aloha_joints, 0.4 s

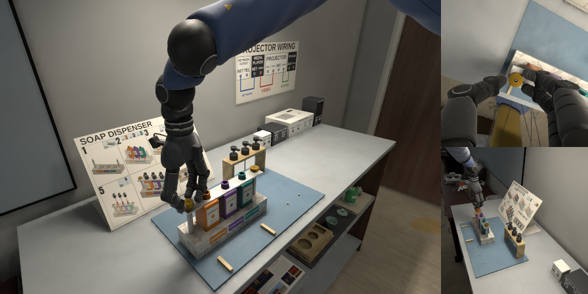R joints 129 -18 -113 88 -54 37 -99, 601 379 990, 0 0 -100, 48 -88 0, 27, tips 0 -25 177, 15 24 178, -15 24 178. Torso joints 582. Base. Camera 165 552 1341, 77 -48 -42, -54 -84 -3
[2.245, -0.312, -1.977, 1.531, -0.949, 0.653, -1.721, 0.18, 0.000, -0.025, 0.177, 0.015, 0.024, 0.178, -0.015, 0.024, 0.178, 0.582, 0.000, 0.000, 0.000]

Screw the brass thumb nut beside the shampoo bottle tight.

[2.251, -0.311, -1.987, 1.538, -0.930, 0.657, -2.368, 0.17, 0.000, -0.023, 0.177, 0.015, 0.021, 0.178, -0.015, 0.022, 0.178, 0.582, 0.000, 0.000, 0.000]
